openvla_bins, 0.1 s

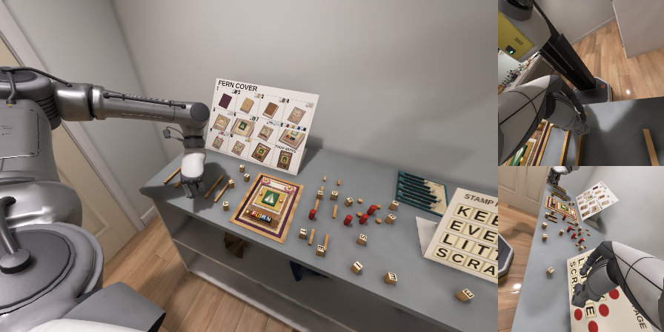R 570 198 358, 0 75 66, -57 -54 62, 9, tips 17 33 122, 18 69 124, 7 47 80, -11 43 71. L -177 86 648, 0 75 66, -8 -65 75, 0, tips 18 -42 123, 19 -62 124, 7 -48 72, -11 -45 64. Base. Head 26 41. Camera 540, 0 -75 -66

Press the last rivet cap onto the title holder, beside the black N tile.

128 128 128 128 128 128 23 128 128 128 128 128 128 128 128 128 128 128 128 149 133 122 128 132 132 0 128 128 128 128 128 128 128 128 128 128 128 127 128 128 128 128 128
